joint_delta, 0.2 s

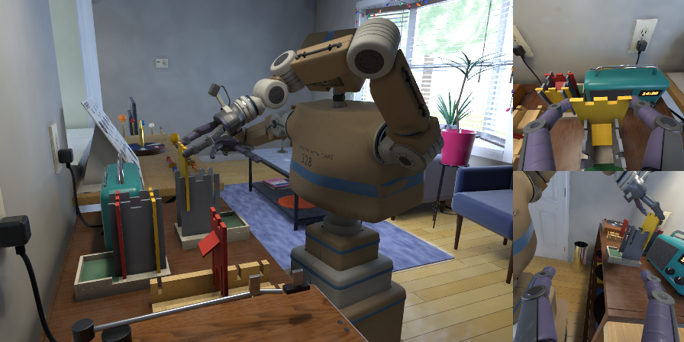R joints 5 68 18 140 -43 29 161, 315 -177 125, 22 95 -22, 97 -19 17, 126, tips 0 -74 146, 0 74 147. L joints 148 8 -114 102 -58 -15 -94, 563 68 221, 86 -14 -49, -16 -99 0, 84, tips 0 54 146, 0 -47 147. Torso joints 297. Base. Camera 826 830 372, -49 -83 -25, -86 51 0

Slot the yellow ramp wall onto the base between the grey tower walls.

L473495489526502457523485t500484500i500525497 B500500500
